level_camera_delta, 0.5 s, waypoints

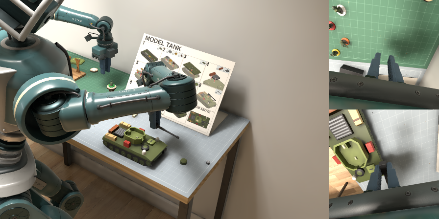R 23 786 1081, 5 100 -2, 61 -2 79, 14. L -204 796 1473, -1 100 0, 62 1 78, 18. Base. Camera 888, 4 56 83, 100 -7 0

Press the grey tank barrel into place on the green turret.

R442503466497488496497 L500500500 B500500500
